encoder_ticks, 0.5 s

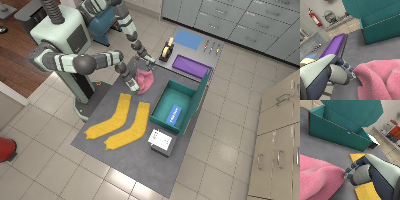R joints 112 5 56 102 70 21 50, 535 -59 41, 17 23 -96, 78 -63 -1, 0, tips 13 34 102, 14 47 103, 5 37 53, -9 36 47. L joints 132 -8 5 113 5 23 43, 553 132 42, 16 -34 -93, -91 -43 0, 0, tips 13 -35 102, 14 -48 104, 5 -37 53, -8 -36 47. Torso joints 712. Base. Camera 748 -533 929, -11 43 -89, 94 35 5
3321,2109,2687,3203,2846,2291,2614,0,13,34,102,14,47,103,5,37,53,-9,36,47,3554,1960,2110,3329,2102,2306,2534,0,13,-35,102,14,-48,104,5,-37,53,-8,-36,47,712,0,0,2048

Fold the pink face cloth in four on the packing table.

3337,2114,2696,3209,2852,2278,2611,0,13,38,102,14,44,103,5,37,53,-9,36,47,3574,1962,2112,3335,2101,2290,2532,0,13,-37,102,14,-45,103,5,-37,53,-8,-36,47,713,0,0,2048
